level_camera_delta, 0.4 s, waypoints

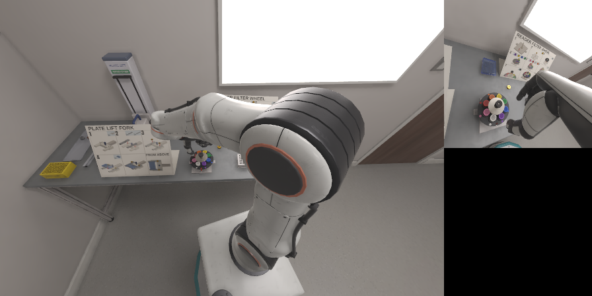R -120 568 490, 0 100 1, 58 -1 82, 37, tips 21 26 177, 22 107 178, 9 62 105, -14 57 94, -30 55 84. Base. Camera 767, 0 76 65, 100 0 0

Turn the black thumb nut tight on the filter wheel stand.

done
